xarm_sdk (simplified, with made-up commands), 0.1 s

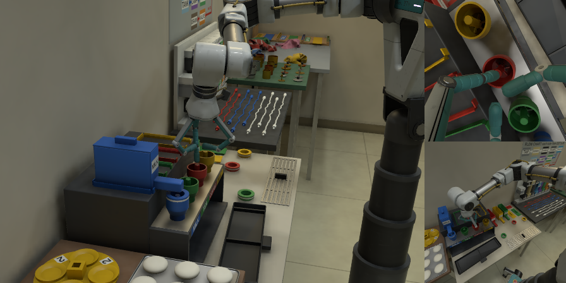R 554 -78 217, 2 -25 -97, -9 96 -25, 8, tips 0 0 202, 14 8 146, -14 8 146. Base. Camera 765 1079 742, -20 -91 -37, -98 20 3
arm.set_servo_cartesian([553.8, -78.1, 217.2, -165.3, -0.1, -174.8])
arm.set_gripper_position(41)
arm.move_thumb(0.0, 0.3, 201.7)
arm.move_index(13.5, 7.7, 146.1)
arm.move_middle(-13.7, 8.2, 146.1)
base.move(0.0, 0.0, 0.0)

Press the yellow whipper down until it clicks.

arm.set_servo_cartesian([553.8, -77.5, 222.2, -165.3, -0.1, -174.7])
arm.move_thumb(0.0, -0.3, 200.5)
arm.move_index(13.4, 7.5, 146.1)
arm.move_middle(-13.7, 8.3, 146.0)
base.move(0.2, 0.0, 0.0)
